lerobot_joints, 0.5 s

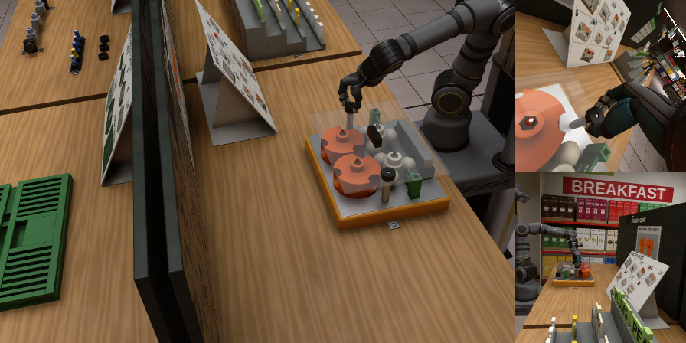R joints 31 -18 49 112 -24 79 92, 369 39 141, 0 1 -100, 32 -95 0, 30, tips 12 18 104, 18 60 105, 4 61 105. Torso joints 393. Base. Camera 757 1114 949, -9 -74 -67, -98 19 -8
{"j1.pos": 31.3, "j2.pos": -18.3, "j3.pos": 48.6, "j4.pos": 112.3, "j5.pos": -23.5, "j6.pos": 78.9, "j7.pos": 91.9, "grip.pos": 37, "thumb_x.pos": 12.4, "thumb_y.pos": 18.1, "thumb_z.pos": 104.3, "index_x.pos": 17.7, "index_y.pos": 60.0, "index_z.pos": 105.4, "middle_x.pos": 3.6, "middle_y.pos": 61.1, "middle_z.pos": 105.1, "t1.pos": 392.9, "forward.pos": 0.0, "left.pos": 0.0, "turn_left.pos": 0.0}

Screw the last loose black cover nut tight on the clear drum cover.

{"j1.pos": 31.5, "j2.pos": -18.0, "j3.pos": 48.9, "j4.pos": 112.2, "j5.pos": -23.7, "j6.pos": 79.1, "j7.pos": 92.3, "grip.pos": 31, "thumb_x.pos": 12.5, "thumb_y.pos": 22.0, "thumb_z.pos": 104.4, "index_x.pos": 17.7, "index_y.pos": 61.3, "index_z.pos": 105.1, "middle_x.pos": 3.1, "middle_y.pos": 60.7, "middle_z.pos": 105.3, "t1.pos": 392.9, "forward.pos": -0.1, "left.pos": 0.1, "turn_left.pos": 0.0}
